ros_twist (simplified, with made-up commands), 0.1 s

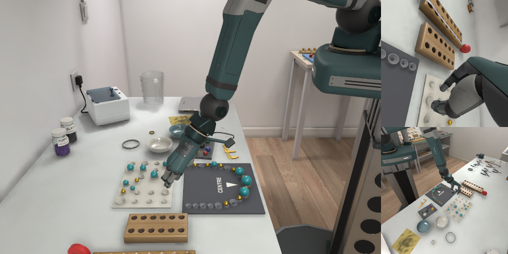R 473 405 60, 37 -17 -91, 24 97 -8, 12, tips 15 28 124, 15 66 125, 7 44 74. Camera 172 1036 570, 33 -83 -44, -93 -36 -1

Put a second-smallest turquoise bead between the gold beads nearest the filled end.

twist: {linear: {x: 0.232, y: 0.008, z: -0.001}, angular: {x: 0.05, y: -0.08, z: -0.23}}
gripper: {position: 0.012}
thumb: {thumb_x: 0.000, thumb_y: 0.000, thumb_z: 0.000}
index: {index_x: 0.000, index_y: 0.000, index_z: 0.000}
middle: {middle_x: 0.000, middle_y: 0.000, middle_z: 0.000}
